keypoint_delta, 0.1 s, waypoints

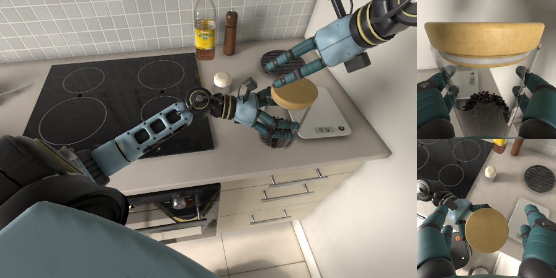R 185 279 398, -33 79 52, 84 0 55, 112, tips 19 -66 131, 19 66 131, -19 66 131, -19 -67 131. L 194 417 386, 99 12 -3, -3 0 -100, 92, tips 19 53 132, 19 -55 132, -19 -55 132, -19 53 132. Camera 1470, 0 80 59, 100 0 0

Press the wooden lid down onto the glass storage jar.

R501501498502499504494499500t500500500i500499500m500500500r500500500 L501499508491500497505499469t500465498i500558491m500557491r500444490
